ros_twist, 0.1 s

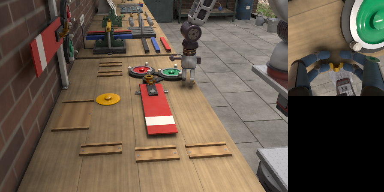R 717 -76 6, -4 -8 -100, -26 -96 8, 20, tips 18 -21 129, 18 16 128, -18 25 131, -18 -24 130. Base. Camera 1018 1017 522, -7 -88 -47, -100 9 -1

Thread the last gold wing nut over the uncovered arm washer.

twist: {linear: {x: 0.022, y: 0.023, z: 0.090}, angular: {x: 0.24, y: -0.30, z: 0.28}}
gripper: {position: 0.020}
thumb: {thumb_x: 0.000, thumb_y: 0.000, thumb_z: 0.000}
index: {index_x: 0.000, index_y: 0.000, index_z: 0.000}
middle: {middle_x: 0.000, middle_y: 0.000, middle_z: 0.000}
ring: {ring_x: 0.000, ring_y: 0.000, ring_z: 0.000}
cmd_vel: {linear: {x: 0.000, y: 0.000}, angular: {z: 0.00}}
